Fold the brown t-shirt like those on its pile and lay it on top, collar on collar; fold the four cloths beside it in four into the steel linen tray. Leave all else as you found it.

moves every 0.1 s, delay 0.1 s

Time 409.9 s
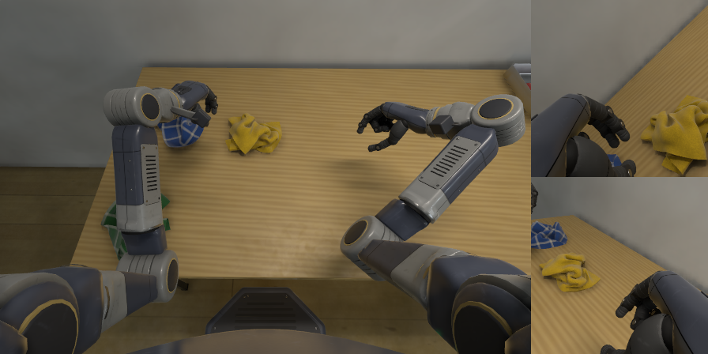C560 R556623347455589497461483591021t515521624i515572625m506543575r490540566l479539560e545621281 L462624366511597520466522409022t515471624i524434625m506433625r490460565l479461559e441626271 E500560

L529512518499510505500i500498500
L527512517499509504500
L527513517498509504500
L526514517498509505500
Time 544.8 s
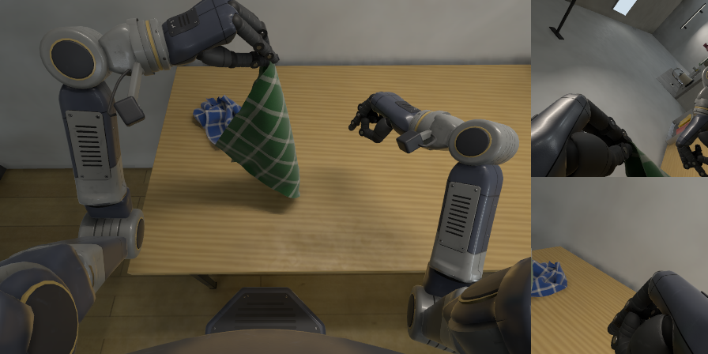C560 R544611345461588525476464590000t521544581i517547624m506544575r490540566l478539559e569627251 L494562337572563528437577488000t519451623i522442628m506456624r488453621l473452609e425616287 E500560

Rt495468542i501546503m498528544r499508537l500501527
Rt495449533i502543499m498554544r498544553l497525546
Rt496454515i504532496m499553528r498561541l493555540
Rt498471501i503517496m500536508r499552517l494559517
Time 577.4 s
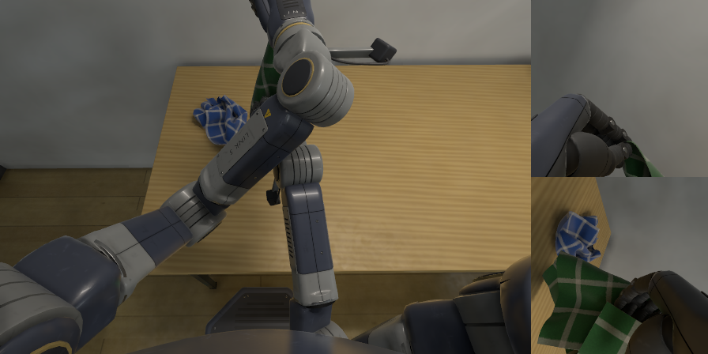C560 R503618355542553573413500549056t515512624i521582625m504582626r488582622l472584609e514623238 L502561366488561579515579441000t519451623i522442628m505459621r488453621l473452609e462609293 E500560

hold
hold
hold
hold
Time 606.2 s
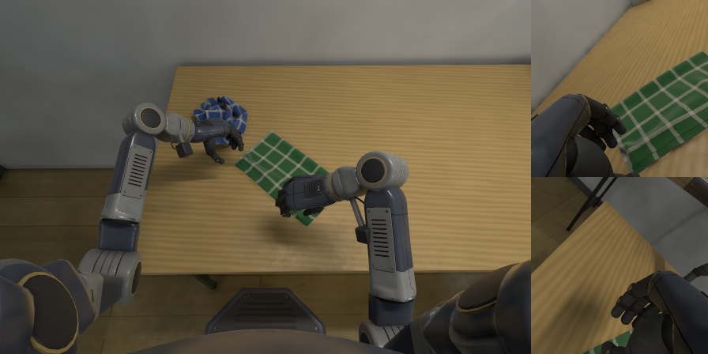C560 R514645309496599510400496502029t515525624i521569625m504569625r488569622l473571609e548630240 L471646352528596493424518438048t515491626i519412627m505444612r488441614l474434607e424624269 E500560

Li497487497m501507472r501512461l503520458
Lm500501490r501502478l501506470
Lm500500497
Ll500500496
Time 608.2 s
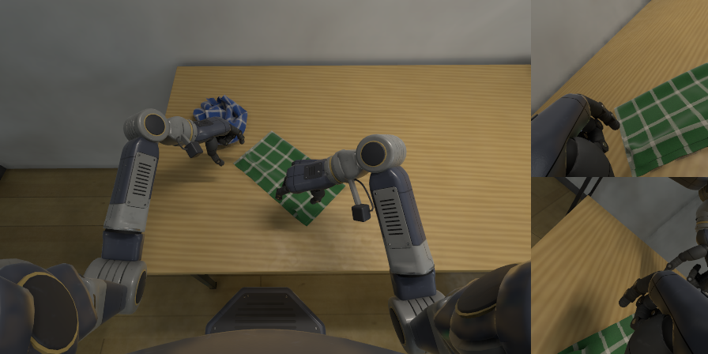C560 R514643320493600504401492512039t515509624i515584625m506544575r490540566l479539560e565627254 L472644353530595498439517422039t515489624i515415626m506456574r490460566l478462560e427627264 E500560

R497495528496507503500t500511500i500488500 L504497500499483499500t500489500i500511500
R497496528496507503500t500503500i500497500m500500499 L504497500499483500500t500498500i500503500
R497497527496508503500t500513498i501485498m500500497r500501498l500501498 L504498500498483500500t501486497i501515497m500500498r500500498l501499498
R497498527496508503500t500502500i500498500m501500500r501500500l500501500 L505499500498483499500t500498500i500504500m501500500r500500499l501499500
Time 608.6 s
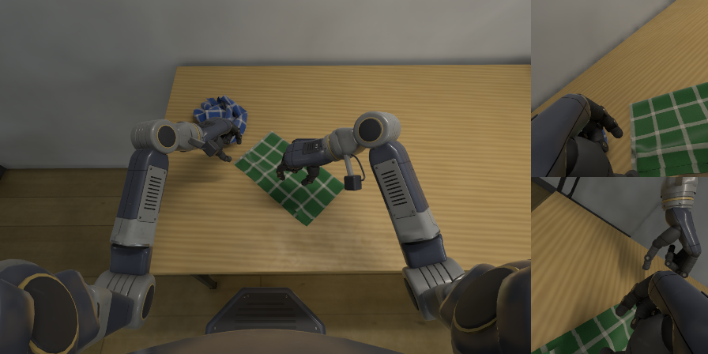C560 R512641332489599498403490523023t515520624i516572625m506544573r490540566l479539559e571623266 L474643354530595503461515409024t515480624i515426625m506457574r490460566l479461560e431628259 E500560

R497499527496507503500t500503500i500496500m500500501l501500500 L505499500499483499500t501489498i501513498m500500499r500500499l500500499
R496499526496507503500t500497501i499505501r500500501l500499501 L504499501499483500500t499504501i499496501m500500501r500500501l500500501
R496500526496507502500 L504500501499483499500
R495502526496507501500 L505502500498483499500
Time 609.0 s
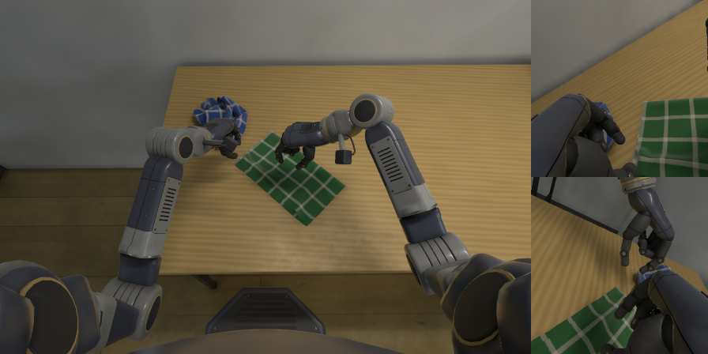C560 R510641344485598492407488534020t515522624i515571625m506544574r490540566l479539560e572619276 L475643355530595509486514402018t515476624i515430625m506457574r490460566l479461560e434629256 E500560

R494503526495506500500 L505503500498483499500t500502500
R493504525495506500500 L505504500498483499500
R493506526496506500500e497487522 L505505501498483499500
R492509525496506500500e495487521 L505507501498483499500
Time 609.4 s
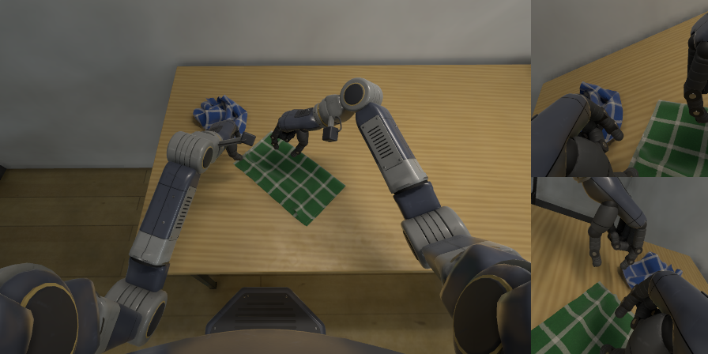C560 R508643356483598486410491543021t515522625i515572625m506544574r490540566l478539560e571613286 L478645355528595513512510401021t515478624i515428625m506457574r490460566l479461560e436629256 E500560

R492510525496506500500e491487520 L505508500498483499500
R491511524496506500500e488487520 L505509500498483499500
R491512524496507500500 L505510500498483499500
R491513523496507500500 L505509501498484499500
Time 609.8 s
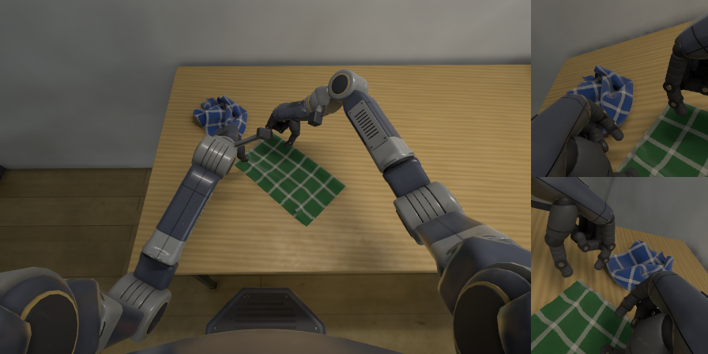C560 R504648367482596480415495552021t515522625i515572625m506544574r490540566l478539560e566608295 L480649356526595518537507407021t515478624i515428625m506457574r490460566l479461560e437629258 E500560

R491512522496506500500 L504509501498485499500
R493511518497504500500 L503508500498487499500
R494508513498503500500 L503507499499490499500
R496505507 L502504499500494500500
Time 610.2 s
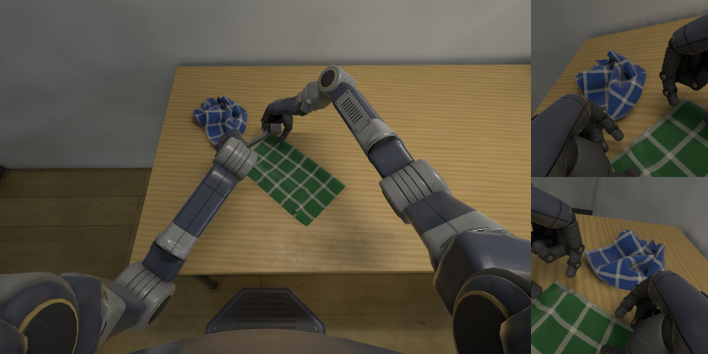C560 R501653375480595476418498558021t515522625i515572625m506544574r490540566l478539560e560602302 L481653356524595520554504416021t515478624i515428625m506457574r490460566l479461560e438628262 E500560

R498502502500501500500 L501501499500497500500
hold
hold
hold
hold
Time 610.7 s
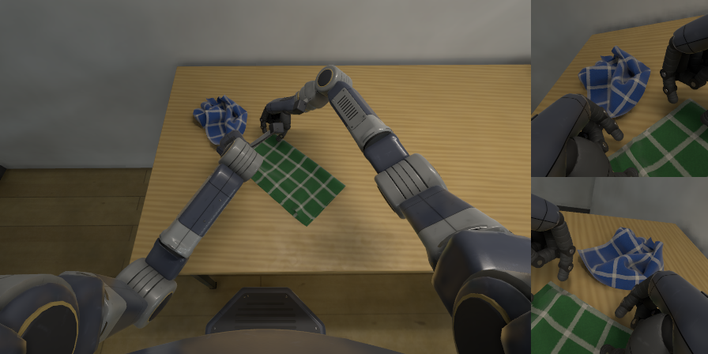C560 R500654376480595476419498558021t515522625i515572625m506544574r490540566l478539560e559602302 L482653357523595521556504417021t515478624i515428625m506457574r490460566l479461560e439628263 E500560

hold
R500498498
hold
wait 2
R499503499 L500504499
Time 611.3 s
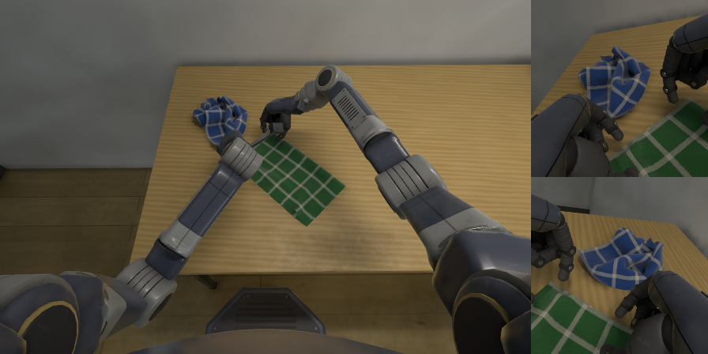C560 R500653376480595476419498558021t515522625i515572625m506544574r490540566l478539560e559602302 L481653357523595521556504417021t515478624i515428625m506457574r490460566l479461560e439628263 E500560

R499507499 L500508499
R499512499 L499513499
R500516499 L499516500
R500517499 L499517500
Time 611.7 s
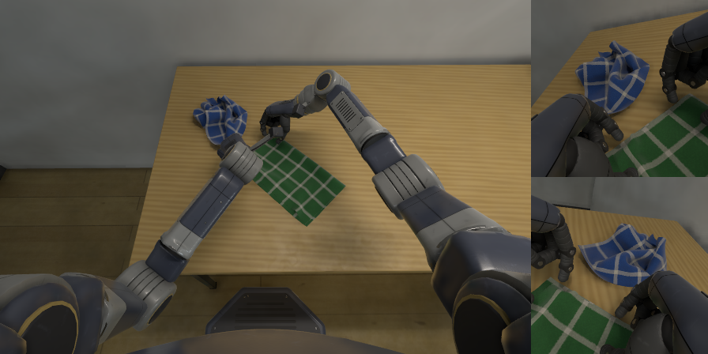C560 R500659376480595476419498558021t515522625i515572625m506544574r490540566l478539560e557602302 L481659357523595520556504417021t515478624i515428625m506457574r490460566l479461560e439628261 E500560

R500517499 L499516499
R499513499 L499513499
R499509499 L499509499
L500505499
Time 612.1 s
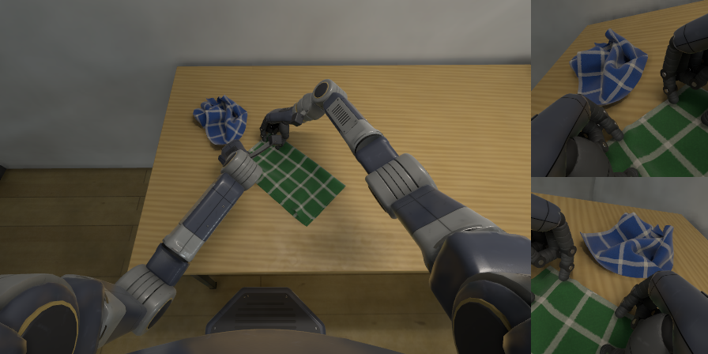C560 R500665376480595476419498558021t515522625i515572625m506544574r490540566l478539560e554602303 L481665357523595521556504417021t515478624i515428625m506457574r490460566l479461560e439629260 E500560

R500500499
hold
Lt500501501
Rt500506500i500496500 Lt500497500i500504500
Ri500495500 Lt500496500
Rt500506500i500495500 Lt500495500i500505500
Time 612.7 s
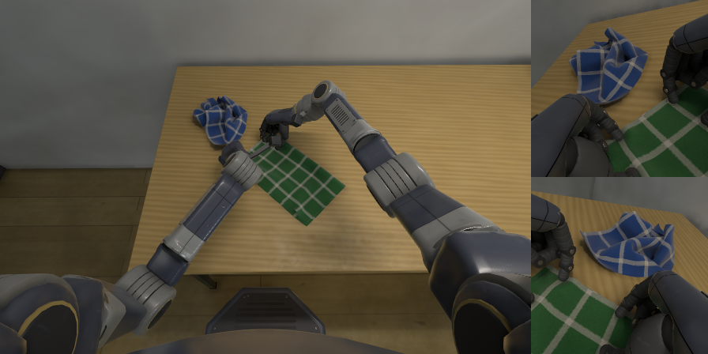C560 R500665376480595476419498558019t516523625i515571626m506544574r490540566l478539560e554602303 L481665357523595521556504417020t515478624i515429625m506457574r490460566l479461560e439629260 E500560

Rt499506500i500494500 Li500505500
Rt499505500i500494500 Lt499496500i500505500
Rt499505500i500494500 Lt499496500i500505500
Rt499506500i500493500 Lt499496500i500505500
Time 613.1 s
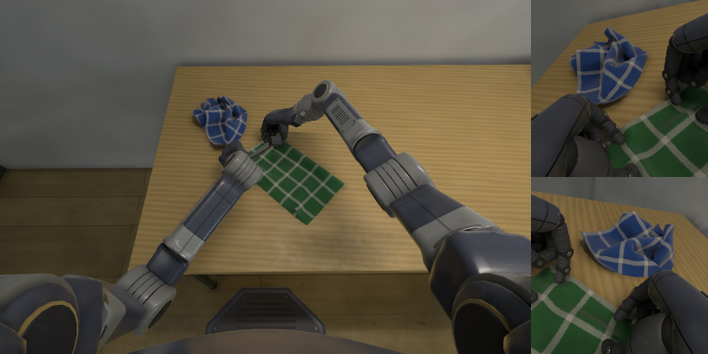C560 R500665376480595476419497558010t516529625i515565626m506544574r490540566l478539560e554602303 L481665357523595521556504417013t516473624i515435625m506457574r490460566l479461560e439629260 E500560

Rt499506499i500493499 Lt499496500i500505500
Rt500507499i501492499 Lt499496500i500505500
Rt500506499i501492499 Lt499495500i501505500
Lt499495500i501506500
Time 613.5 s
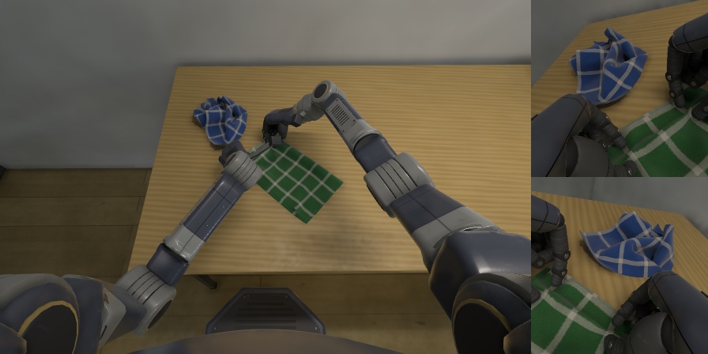C560 R500665376480595476419497558000t515535624i516558626m506544574r490540566l478539560e554602303 L481665357523595521556504417006t516470625i516441626m506457574r490460566l479461560e439629260 E500560

Rt500504500i501495500 Lt499495500i501506500
Rt500504500i501495500 Lt499494500i501506500
Rt500505500i501494499 Lt499494500i501507499
Rt500506500i501493498 Lt499494499i501506498
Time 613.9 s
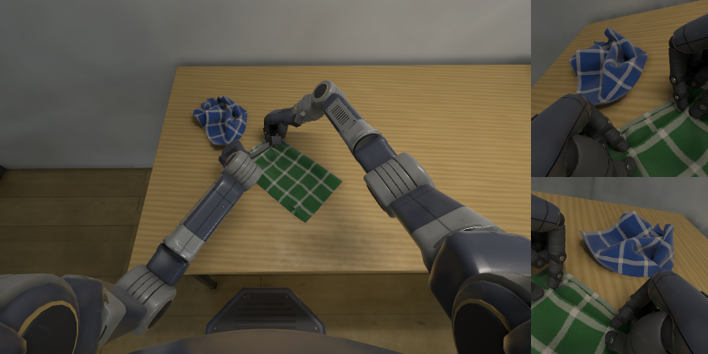C560 R500665376480595476419497558000t515538625i517554626m506544574r490540566l478539560e554602303 L481665357523595521556504417000t516465625i517446626m506457574r490460566l479461560e439629260 E500560

Rt499505499i500496499 Lt499493499i501506498
Rt501518493i503482493m500500498r500500499l501501499 Lt500491497i501508497
Rt503531484i506468483m500500497r500500497l501500497 Lt501477491i503522491m500500498r500500498l500500498
Rt505540477i509460475m500500497l501501497 Lt504465482i507535481m500500497r500500497
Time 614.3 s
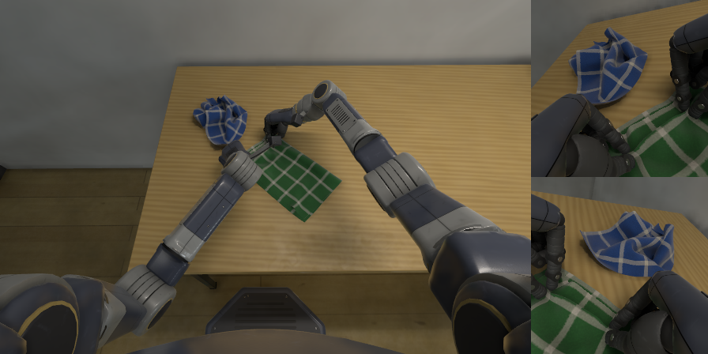C560 R500665376480595476419498558000t515539625i516552626m506544573r490540565l479539558e554602303 L481665357523595521556504417000t516462625i517448626m506457574r490460566l479461560e439629260 E500560

Rm500500497r500500497 Lt504461478i508539476m500500497l501500497
Rm500500497r500500497l501500498 Lt504459477i508538475m500500497r500500497l501499497
R500501499m500500497l500500498 Lm500500497r500500497
Rm500500497r500500497l500500498 Lm500500497r500500497l500500498
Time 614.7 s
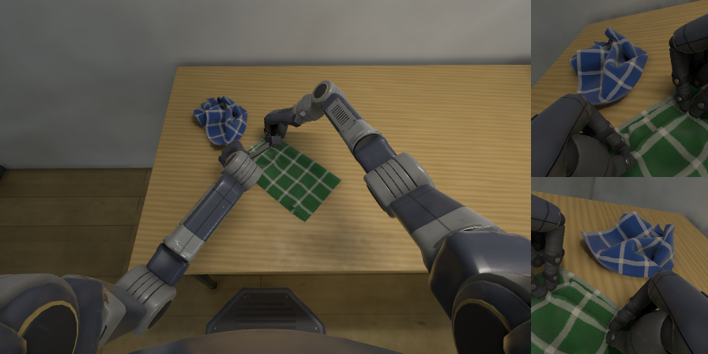C560 R500665376480595476419498558000t514540625i517551626m506544569r490540561l479539555e554602303 L481665357523595521556504418000t516462625i517449625m506456570r490460562l479460556e439629260 E500560

Rm500500497r500500497l500500498 Lm500500497r500500497l500500498
Rm500500497l500501498 Lm500500497l500500498
Rm500500497r500501497l500501498 Lm500500497r500499497l500499498
Rm500500497l500501498 Lm500500497l500499498
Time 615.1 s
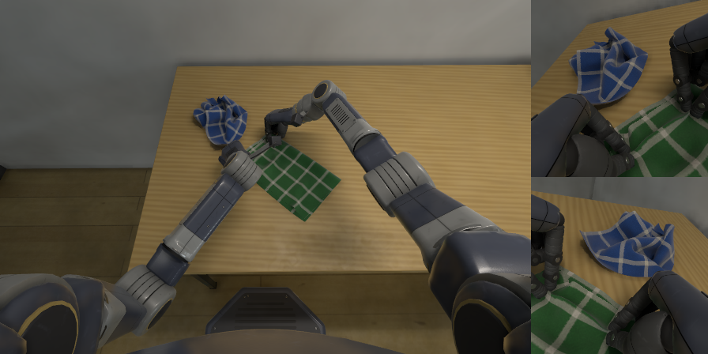C560 R500665376480595476419498558000t514538625i517549625m506544565r490540558l479540553e554602303 L481665357523595521556504418000t516462625i517449625m506456566r490460559l479460553e439629260 E500560

R500499499t506542477i508464476m500501498 L500500499l500499498
R500499499t507542477r500501499l500501499 Lm500499498r499499498
Rm500501499 Ll500499499
Rr499502499 L500500499m500499499r500499499
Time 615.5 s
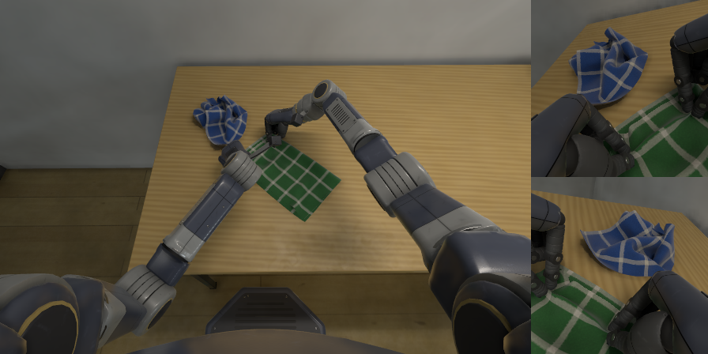C560 R500665376480595475419498558000t513538625i517549625m506545563r490542556l478541551e554602303 L481665357523595521556504417000t516462625i517449625m506456563r490459556l478459551e439629260 E500560

Lr500498499
hold
Rt507540479i507466478
Rt506532485i506472484m500500499r500501499l500501499
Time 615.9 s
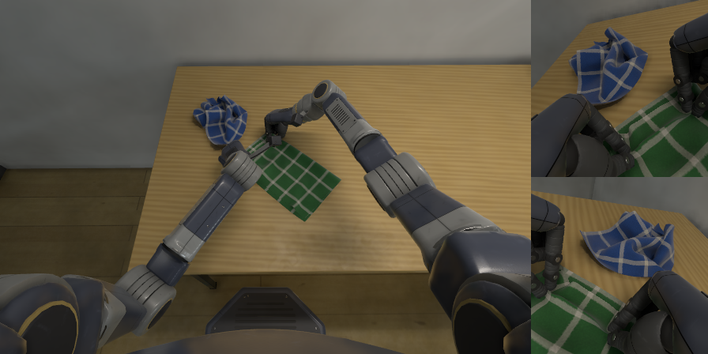C560 R500665376480595476419498558000t512539625i517548625m506545563r490543556l478542551e554602303 L481665357523595521556504417000t516462625i517449625m506455563r490457556l478458551e439629260 E500560

Rt506530487i505475486
Rt506526489i504478489
Rt505522492i503482492
Rl501499500
Rt505523491m500500501
Rt505524491i503481491
hold
R500498498t505526490i503480490r500500501 L500497499501500500500
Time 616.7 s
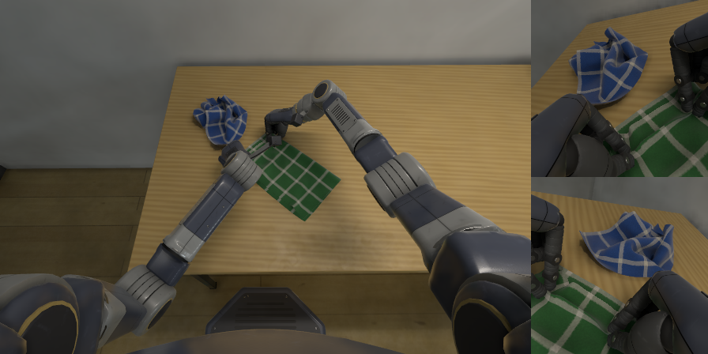C560 R500665376480595476419498558000t512538625i518548625m506545563r490544555l478542550e554602303 L481665357523595521556504417000t516462625i517449625m506455563r490457556l478458551e439629260 E500560

R501494498501500501500t506530488i504476488l500500501 L501494499501500501500
R501489497502500502500t505524491i503481491 L502490498502500502500
R502485496502500502500 L503486497502500502500
R503484496502500502500 L502484496502500502500
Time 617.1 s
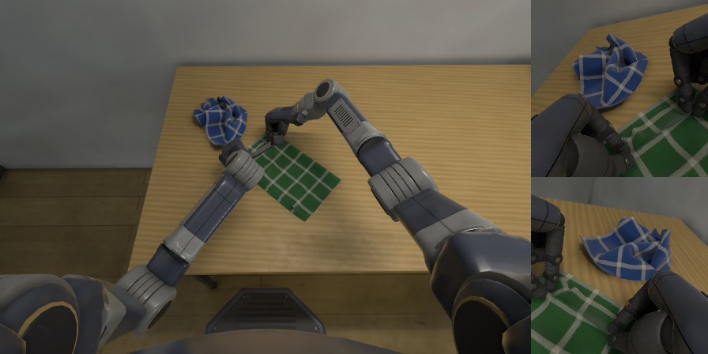C560 R500661375478595478419495558000t512538625i518548625m506545563r490543556l478542551e557604301 L482661356521595523556507418000t516462625i517449625m506455563r490457556l478458551e439629260 E500560

R502484496502500502500 L502484496502500502500
R501487496501500502500 L502487497502500502500
R501490498501500501500 L502490498
R501494498501500501500 L501494499
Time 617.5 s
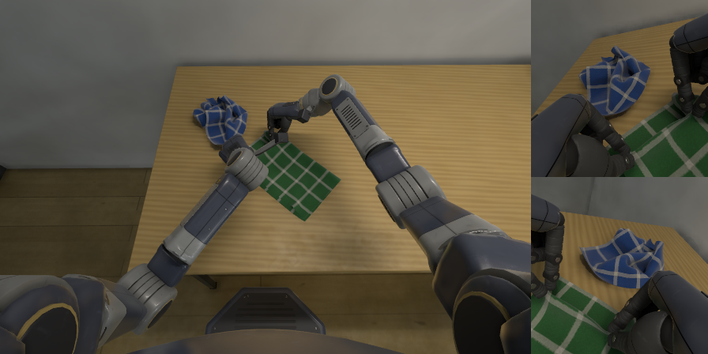C560 R501655375476595480419491558000t512538625i518548625m506545563r490543556l478542551e560606299 L482655356519595525556511418000t516462625i517449625m506455563r490457556l478458551e439629261 E500560

L500497499501500500500
R500499499
hold
hold
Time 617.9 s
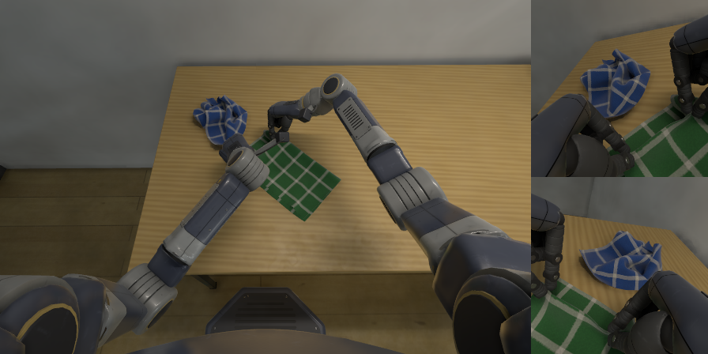C560 R501655375475595480419491558000t512538625i518548625m506545563r490543556l478542551e560606298 L483655356519595526556511418000t516462625i517449625m506455563r490457556l478458551e439629261 E500560

R499503500499500499500 L498504501499500499500
R497506501498500498500 L497507502498500498500
R496508502497500497500 L496508502497500497500
R496508502497500497500 L496508502497500497500
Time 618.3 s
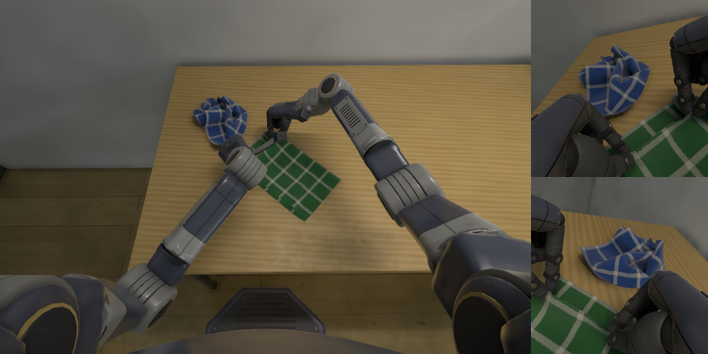C560 R500657375478595478419495558000t512538625i518548625m506545563r490543556l478542551e558604301 L482657356521595523556507418000t516462625i517449625m506455563r490457556l478458551e439629261 E500560

R497508502498500497500 L497508502497500497500
R497507502498500497500 L497507502498500498500
R498504501 L498504501499500499500
hold
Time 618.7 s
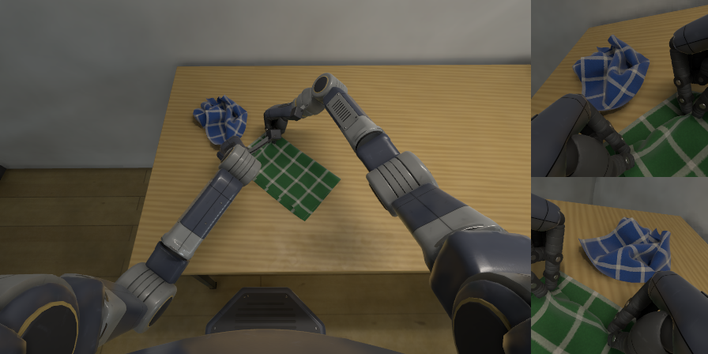C560 R499661376481595474419500558000t512538625i518548625m506545563r490543556l478542551e554601304 L481661357524595520556503418000t516462625i517449625m506455563r490457556l478458551e439629261 E500560

hold
hold
Ri503482491 Lt504460479i508538476
Rt505513495i501492496m500499503r500499501l500499501 Lt502473487i505525486m500500502r500501502l501501501
Rt503493499i498513501m500499506r500499504l501499502 Lt500500498i500495500m500500506r500502506l501501503
